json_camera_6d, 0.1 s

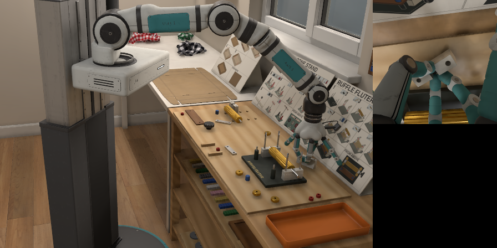R 434 123 1625, -2 92 40, -70 27 -66, 8, tips 0 -11 144, 108 -35 134, 6 11 145, -7 11 145, -107 -35 134. Base. Camera 792, 3 -92 -40
{"arm": {"position": [0.434, 0.123, 1.625], "rotation": [0.715, 0.295, -0.634, -0.698, 0.272, -0.662], "gripper": 0.008, "thumb": [0.000, -0.011, 0.144], "index": [0.108, -0.035, 0.134], "middle": [0.006, 0.011, 0.145], "ring": [-0.007, 0.011, 0.145], "little": [-0.107, -0.035, 0.134]}, "base": [0.000, 0.000, 0.000]}

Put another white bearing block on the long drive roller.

{"arm": {"position": [0.433, 0.123, 1.624], "rotation": [0.715, 0.295, -0.633, -0.699, 0.271, -0.662], "gripper": 0.000, "thumb": [0.000, 0.007, 0.132], "index": [0.102, -0.033, 0.139], "middle": [-0.004, -0.004, 0.134], "ring": [0.002, -0.003, 0.134], "little": [-0.101, -0.033, 0.139]}, "base": [0.000, 0.000, 0.000]}
